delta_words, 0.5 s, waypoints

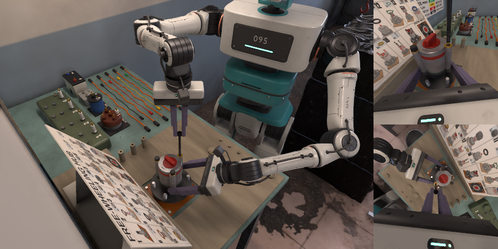R -18 523 532, 0 100 0, -100 0 -1, 14. L -28 712 494, -83 50 24, 27 0 96, 95. Base. Camera 1602, 1 68 73, 100 -1 0

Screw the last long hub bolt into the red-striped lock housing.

R down 32 tipaway 0 close 7 L right 0 tipaway 0 close 9 B500500500
